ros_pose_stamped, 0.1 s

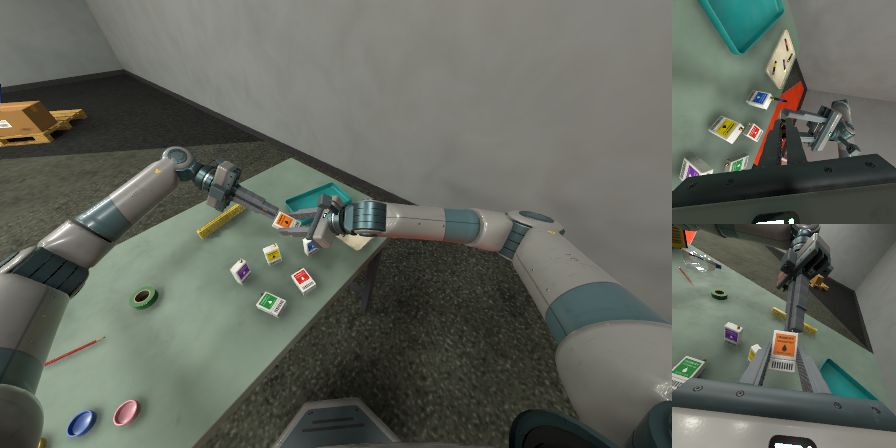R 595 99 156, 43 78 -44, 90 -37 23, 44. L 622 141 179, -23 -84 -50, 13 -53 84, 8. Camera 137 -5 611, 70 -5 -71, -7 -100 0
right_pose: {position: {x: 0.5949, y: 0.0986, z: 0.1564}, orientation: {x: -0.671, y: -0.521, z: -0.485, w: 0.208}}
right_gripper: {position: 0.0439}
left_pose: {position: {x: 0.6216, y: 0.1405, z: 0.1793}, orientation: {x: 0.865, y: 0.002, z: -0.133, w: 0.485}}
left_gripper: {position: 0.0080}

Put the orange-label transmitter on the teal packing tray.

right_pose: {position: {x: 0.5948, y: 0.0983, z: 0.1566}, orientation: {x: -0.671, y: -0.521, z: -0.484, w: 0.209}}
right_gripper: {position: 0.0339}
left_pose: {position: {x: 0.6216, y: 0.1411, z: 0.1794}, orientation: {x: 0.865, y: 0.001, z: -0.132, w: 0.485}}
left_gripper: {position: 0.0230}
